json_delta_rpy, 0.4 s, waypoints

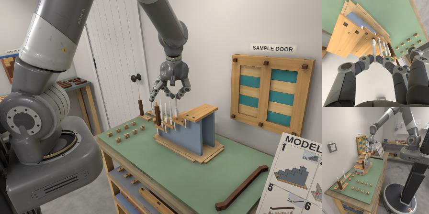R 563 193 307, 15 32 -94, -76 64 10, 2, tips 0 -16 175, 30 98 176, 0 10 178, -30 98 176. Base. Camera 93 -557 647, 43 81 -41, 86 -50 -11

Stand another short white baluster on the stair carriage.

{"arm": {"position": {"x": 0.2, "y": -0.2, "z": -2.6}, "rotation": {"roll": 0.0, "pitch": -0.6, "yaw": -0.5}, "grip": 0.00, "thumb": {"thumb_x": 0.0, "thumb_y": 10.6, "thumb_z": -4.6}, "middle": {"middle_x": 0.0, "middle_y": -16.8, "middle_z": -7.8}}, "base": {"forward": 0.1, "left": 0.0, "turn_left": 0.0}}
